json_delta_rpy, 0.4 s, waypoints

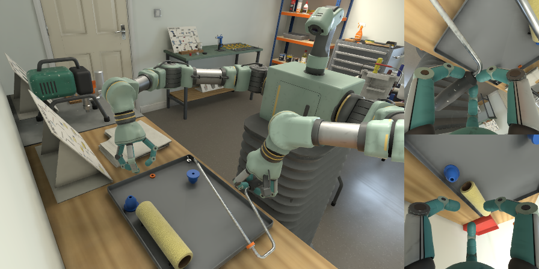R 618 -171 162, 0 39 -92, -49 80 34, 47, tips 0 -31 133, 27 16 133, -28 16 132. L 402 88 170, -3 -31 -95, 96 -28 6, 22, tips 0 17 129, 21 -9 132, -17 -6 131. Base. Camera 874 413 654, -57 -65 -50, -78 63 6

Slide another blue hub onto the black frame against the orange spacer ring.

{"right": {"position": {"x": 28.9, "y": -19.6, "z": -104.8}, "rotation": {"roll": -23.1, "pitch": 0.3, "yaw": 0.0}, "thumb": {"thumb_x": 0.0, "thumb_y": 0.1, "thumb_z": 0.0}, "index": {"index_x": -0.2, "index_y": -0.2, "index_z": -0.1}, "middle": {"middle_x": -0.2, "middle_y": -0.1, "middle_z": -0.1}}, "left": {"position": {"x": -0.1, "y": 0.7, "z": 0.8}, "grip": 0.05, "thumb": {"thumb_x": 0.0, "thumb_y": -3.8, "thumb_z": -1.3}, "index": {"index_x": -23.0, "index_y": 8.8, "index_z": -17.9}, "middle": {"middle_x": 19.9, "middle_y": 1.3, "middle_z": -13.0}}, "base": {"forward": 0.1, "left": 0.1, "turn_left": 0.0}}
